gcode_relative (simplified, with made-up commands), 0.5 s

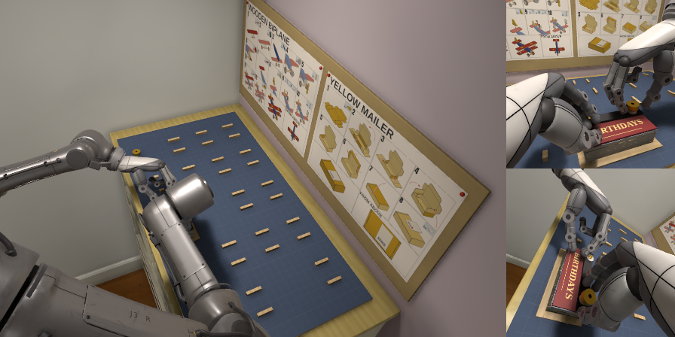R 483 -11 72, 1 -2 -100, 40 91 -1, 32, tips 15 27 134, 26 74 135, 7 75 135, -10 44 70. L 470 87 63, 10 -64 -76, -96 15 -25, 8, tips 17 -39 134, 26 -63 135, 7 -63 135, -11 -44 72. Base. Camera 223 -576 868, 45 55 -70, 81 -58 7

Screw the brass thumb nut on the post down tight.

T1 G91 G1 X2.8 Y-0.7 Z0.2 A-0.4 B0.5 C49.6 S31.3
T2 G91 G1 X0.2 Y0.2 Z-0.1 A0.0 B0.0 C0.0 S18.1
